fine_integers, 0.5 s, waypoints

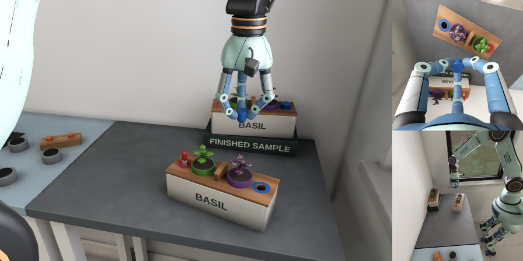R 434 -172 1022, 1 0 -100, 35 94 0, 21, tips 0 -19 146, 16 9 146, -15 9 146. Base. Camera -95 -202 1261, 86 20 -48, 23 -97 -1
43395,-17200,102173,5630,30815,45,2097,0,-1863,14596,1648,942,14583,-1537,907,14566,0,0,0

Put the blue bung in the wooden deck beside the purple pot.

38123,-22391,97235,4257,31079,20,639,0,-783,14130,370,178,13915,-330,166,13889,-4,-2,0
